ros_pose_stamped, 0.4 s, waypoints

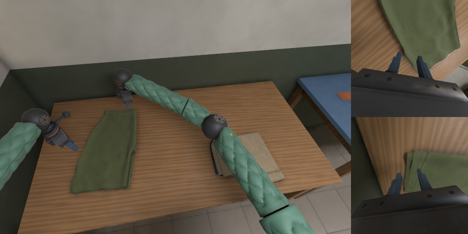R 1003 153 83, 8 6 -99, -99 -8 -9, 40. L 783 437 131, -6 -25 -97, -88 -44 17, 40. Base. Camera 232 161 913, 56 -23 -79, -34 -94 3
right_pose: {position: {x: 1.0026, y: 0.1535, z: 0.0827}, orientation: {x: -0.734, y: 0.677, z: -0.011, w: 0.049}}
right_gripper: {position: 0.0400}
left_pose: {position: {x: 0.7832, y: 0.4367, z: 0.1307}, orientation: {x: 0.847, y: -0.516, z: 0.040, w: 0.124}}
left_gripper: {position: 0.0401}
base: {forward: 0.0000, left: 0.0000, turn_left: 0.000}

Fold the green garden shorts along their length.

right_pose: {position: {x: 1.0061, y: 0.1297, z: 0.0770}, orientation: {x: -0.648, y: 0.759, z: 0.035, w: 0.044}}
left_pose: {position: {x: 0.8193, y: 0.4165, z: 0.1323}, orientation: {x: 0.790, y: -0.604, z: 0.047, w: 0.091}}
base: {forward: 0.0000, left: -0.0001, turn_left: 0.000}
